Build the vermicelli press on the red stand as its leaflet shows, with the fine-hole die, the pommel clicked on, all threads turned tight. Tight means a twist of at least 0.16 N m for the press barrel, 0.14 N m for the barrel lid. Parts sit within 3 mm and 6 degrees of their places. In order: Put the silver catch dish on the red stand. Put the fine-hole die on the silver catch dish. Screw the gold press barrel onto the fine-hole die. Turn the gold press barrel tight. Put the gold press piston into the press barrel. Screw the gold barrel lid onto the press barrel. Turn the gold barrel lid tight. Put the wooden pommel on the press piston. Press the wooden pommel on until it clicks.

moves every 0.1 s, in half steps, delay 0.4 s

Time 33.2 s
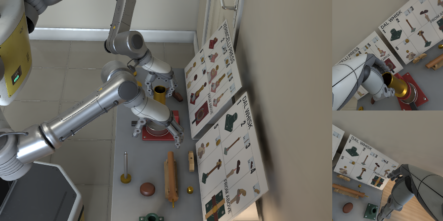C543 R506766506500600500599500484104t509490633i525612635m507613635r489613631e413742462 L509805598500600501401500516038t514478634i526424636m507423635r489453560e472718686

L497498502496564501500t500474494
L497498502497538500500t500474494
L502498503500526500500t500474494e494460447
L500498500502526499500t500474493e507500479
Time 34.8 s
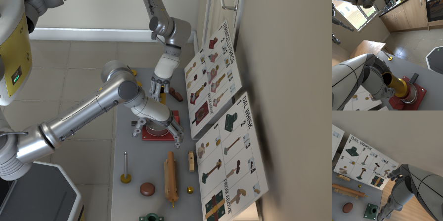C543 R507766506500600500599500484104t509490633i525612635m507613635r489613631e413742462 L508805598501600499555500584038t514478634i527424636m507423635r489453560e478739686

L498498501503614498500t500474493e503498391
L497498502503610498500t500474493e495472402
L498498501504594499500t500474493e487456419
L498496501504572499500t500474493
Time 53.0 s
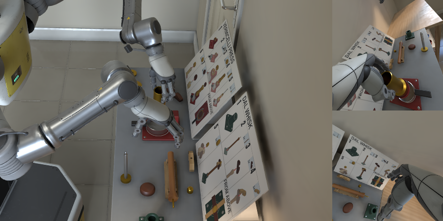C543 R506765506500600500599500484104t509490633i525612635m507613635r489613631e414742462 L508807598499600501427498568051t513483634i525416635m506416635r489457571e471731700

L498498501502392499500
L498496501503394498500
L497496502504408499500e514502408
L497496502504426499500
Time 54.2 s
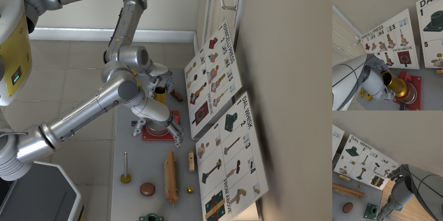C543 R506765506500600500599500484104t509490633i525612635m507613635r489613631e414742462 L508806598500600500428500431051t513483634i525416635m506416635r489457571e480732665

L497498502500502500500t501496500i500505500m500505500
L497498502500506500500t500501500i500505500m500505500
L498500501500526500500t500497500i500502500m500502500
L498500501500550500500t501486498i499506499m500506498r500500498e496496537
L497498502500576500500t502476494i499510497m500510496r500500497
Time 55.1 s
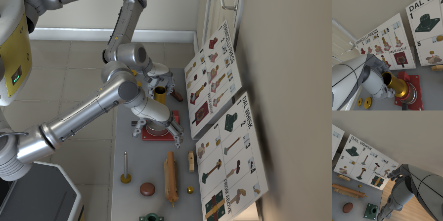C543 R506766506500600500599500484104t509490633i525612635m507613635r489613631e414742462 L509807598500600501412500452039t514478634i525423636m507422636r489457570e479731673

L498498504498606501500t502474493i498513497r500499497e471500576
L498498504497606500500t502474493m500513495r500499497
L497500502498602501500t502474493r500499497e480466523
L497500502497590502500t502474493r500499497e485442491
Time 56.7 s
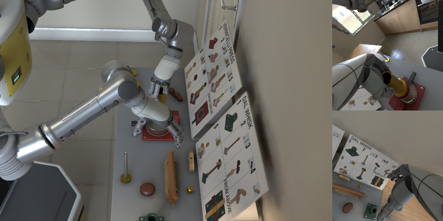C543 R506765506500600500599500484104t509490633i525612635m507613635r489613631e414742462 L508807598501600499570500572037t514477634i526423635m506423635r489454560e479746685

Lt501474493
L497496502503502500500t501474493
Lt501474493
Lt501474493
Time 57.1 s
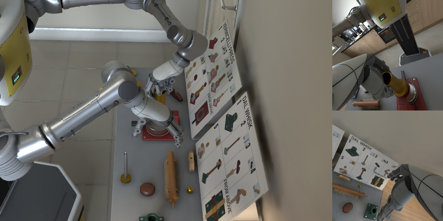C543 R507766506500600500599500484104t509490633i525612635m507613635r489613631e414742462 L508807598500600499595500532037t514477634i526423635m506423635r489454560e482747671

Lt501481496i498509498m500509497
Lt500495499i500503499m500503499
L496498501500498500500t500501500i500499500m500499500
hold
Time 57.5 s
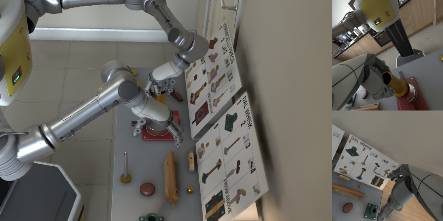C543 R506766506500600500599500484104t509490633i525612635m507613635r489613631e413742462 L508807598500600500596500529037t514477634i526423635m506423635r489454560e482747671

L498498501500492500500i500499500m500499500
L498498501500472500500t500499500i500499500m500499500
L498498501500448500500t500502500i500496500m500497500e492494545
L498498504499420498500t499505500i500493500m500494500r500501504
L498498507499400498500i500494500r500501506e478474591
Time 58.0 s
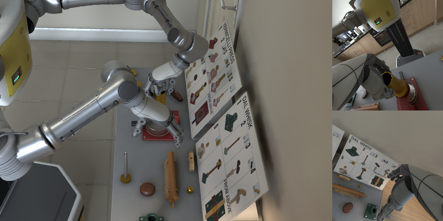C543 R506765506500600500599500484104t509490633i525612635m507613635r489613631e413742462 L508807598500600500595500532042t514480634i526422635m506422635r489454560e482747671

L498498507497394500500t500502500r500501506
L498496504497394500500i499500500r500501506e466448577
L498498501497402500500t500499500r500501505
L498496501498412497500r500501504
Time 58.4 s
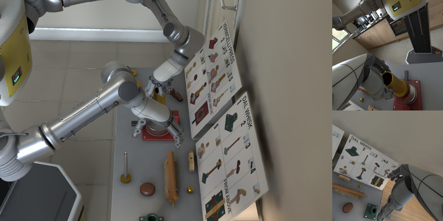C543 R506766506500600500599500484104t509490633i525612635m507613635r489613631e413742462 L508807598500600502565499576051t513484634i526416635m506417635r489455563e479744685

L498498501498422497500e472414507
L497496502496430498500e476412486
L497496502497438500500
L494500502499440498500
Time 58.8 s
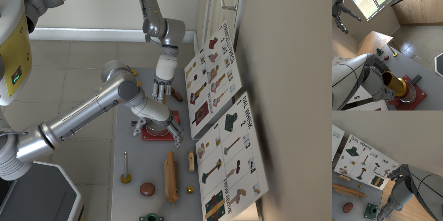C543 R506765506500600500599500484104t509490633i525612635m507613635r489613631e413742462 L509807598500600502500498600052t513484634i525416635m506416635r489456570e473731697

L495502504499426498500
L498500504499408498500e517550502
L501498502498396497500
L499498498500394497500e529514439
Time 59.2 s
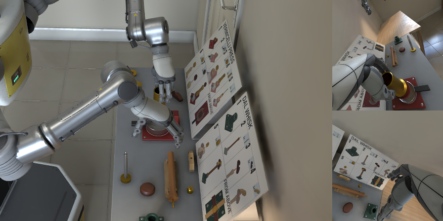C543 R506765505500600500599500484104t509490633i525612635m507613635r489613631e414742462 L508807598499600501449498586051t513483634i525416635m506416635r489456571e469720697

L497498500500394497500
L498498501503392498500e527492402
L498498501503392498500e523488390
L498496501504394499500
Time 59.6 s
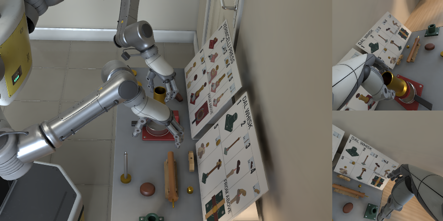C543 R506765506500600500599500484104t509490633i525612635m507613635r489613631e414742462 L508807598499600499407499537051t513483634i525416635m506416635r489456571e473727693

L497498502503406500500
L497498502503424500500e506502424
L495498504504454499500
hold
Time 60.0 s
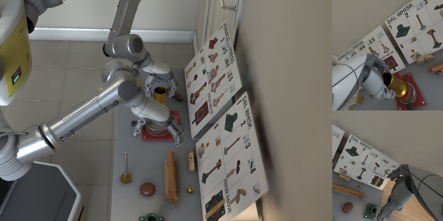C543 R506765505500600500599500484104t509490633i525612635m507613635r489613631e414742462 L509807598500600499408499461051t513483634i525416635m506416635r489456571e478726673

hold
L498498504501500502500
hold
Lt500499500i500501500m500501500
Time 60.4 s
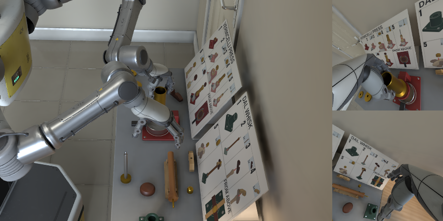C543 R506766505500600500599500484104t509490633i525612635m507613635r489613631e414742462 L508807598501600500428500431051t513483634i525416635m506416635r489456571e479725663

Lt501495500i500504500m500505500
L500498503i500505500
L500498503500502500500t501495500i500505500m501505500
Lt501496500i500505500m501505500
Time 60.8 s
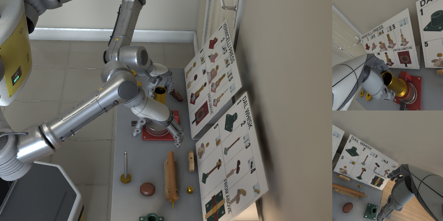C543 R506766506500600500599500484104t509490633i525612635m507613635r489613631e414742462 L508807598500600500428500431051t513483634i525416635m506416635r489456571e479725663

L497500502500502500500t500501500i500505500m500505500
L498500501500504500500t500497500i500501500m500501500
L498500501500522500500t501487498i500505499m499505498r500500498
L497500502498544501500t502476495i499509498m500509497r500500497
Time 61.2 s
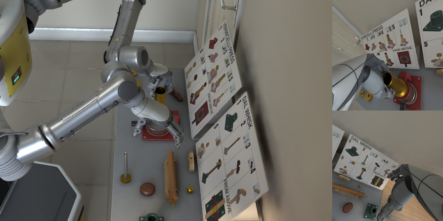C543 R506765506500600500599500484104t509490633i525612635m507613635r489613631e414742462 L509807598500600500427500431042t514479634i525421636m507421636r489456571e479725663

L498498504497570500500t502473493i499512497m500512496r500500497
L500498503497592500500t502475493r500500497e490502584
L500498503500604500500t502473493i499514497m500514496r500500497
L500498503500608500500t502473493r500500497
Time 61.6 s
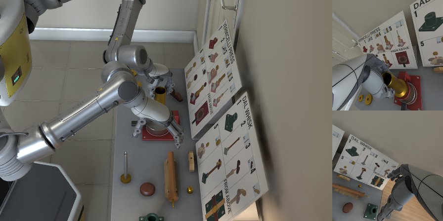C543 R506766505500600500599500484104t509490633i525612635m507613635r489613631e414742462 L508807598499600501417500444039t514477634i526422636m506422635r489456569e478726667

L500498503497608500500t502473493i498513497r500499497e476514595
L498500501496608501500t502473492r500499497
L497500502498608501500t502473492r500499497
L497500502498604501500t502473492r500499497e478468527
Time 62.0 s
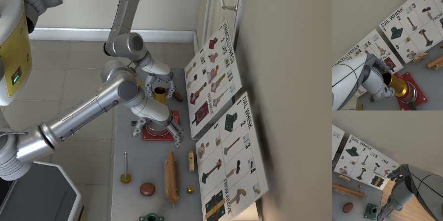C543 R506765506500600500599500484104t509490633i525612635m507613635r489613631e414742462 L508807598500600502402499522037t514477634i526424635m507423635r489456565e476727685

L497500502497590502500t502473493e483440488
L498500501497568502500t502473493r500499499
L501498502498554501500t502473493r500499499e498462466
L501498502500550500500t502473493e511518491
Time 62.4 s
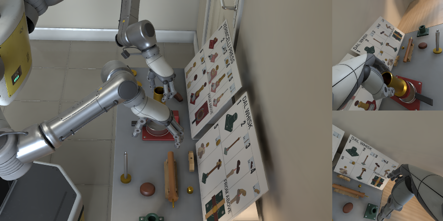C543 R506765506500600500599500484104t509490633i525612635m507613635r489613631e413742462 L508807598500600502438499578037t514477634i526423635m507423635r489455562e470724697

L500500500500560500500t502473493e526590520
L500500503501576502500t502473493
L500498503500590503500t503472493
L498498501500600503500t502473492
